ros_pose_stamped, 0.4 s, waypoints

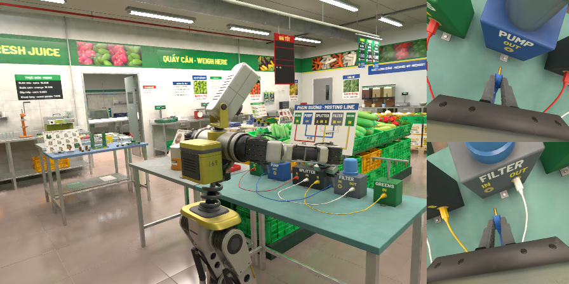R 613 -200 80, 41 -4 -91, -10 -100 0, 14. L 601 238 80, 40 7 -91, 16 -99 0, 14. Base. Camera -736 -972 552, 60 79 -15, 79 -61 -5
right_pose: {position: {x: 0.6126, y: -0.1997, z: 0.0801}, orientation: {x: 0.976, y: -0.049, z: 0.210, w: 0.008}}
right_gripper: {position: 0.0141}
left_pose: {position: {x: 0.6010, y: 0.2383, z: 0.0798}, orientation: {x: -0.975, y: -0.076, z: -0.208, w: 0.018}}
left_gripper: {position: 0.0142}
base: {forward: 0.0000, left: 0.0000, turn_left: 0.000}

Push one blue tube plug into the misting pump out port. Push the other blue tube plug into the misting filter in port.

right_pose: {position: {x: 0.6266, y: -0.1918, z: 0.0592}, orientation: {x: 0.978, y: 0.011, z: 0.210, w: -0.003}}
right_gripper: {position: 0.0005}
left_pose: {position: {x: 0.6158, y: 0.2284, z: 0.0590}, orientation: {x: -0.977, y: -0.017, z: -0.211, w: 0.004}}
left_gripper: {position: 0.0000}
base: {forward: 0.0002, left: 0.0000, turn_left: 0.000}
